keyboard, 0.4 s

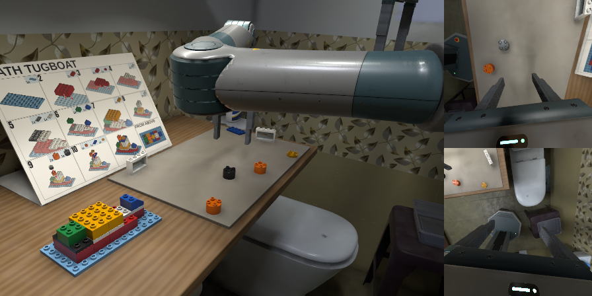R 471 63 956, 0 100 0, 73 0 68, 128. L 43 306 840, 0 100 -1, -94 0 35, 77. Camera 385, 2 38 93, 100 -5 0

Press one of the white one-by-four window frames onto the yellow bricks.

L> d53 f2 w77 q3
